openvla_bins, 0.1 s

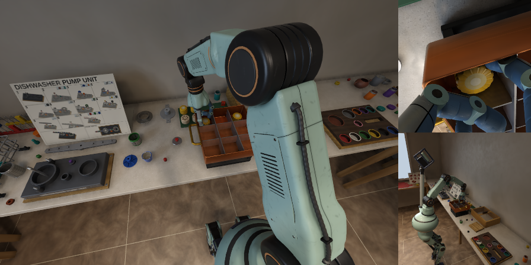R 16 -66 706, 18 66 73, 81 32 -49, 48, tips 0 29 102, 29 16 150, -30 16 151. Base. Head -10 55. Camera 674, 0 -57 -82

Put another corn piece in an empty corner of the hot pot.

128 127 127 128 128 128 88 128 128 128 128 128 128 128 128 128 128 128 128 128 128
